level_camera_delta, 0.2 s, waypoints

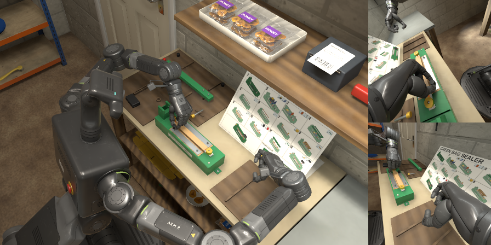R 241 1053 655, -47 85 24, 17 -18 97, 21, tips 16 22 106, 17 72 108, 6 43 74, -10 40 66, -22 39 59. L -39 1107 894, -19 97 -16, -64 0 77, 4, tips 16 -32 124, 16 -57 126, 7 -45 66, -10 -42 59, -21 -41 53. Base. Camera 2000, 0 77 63, 100 0 0

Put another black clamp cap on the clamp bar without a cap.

R500500500500500500499t500500500i499500500m500501499r500500500l500500500 L500502501500500500496t501493498i501507498m500500500r499499499l500500500 B500500500
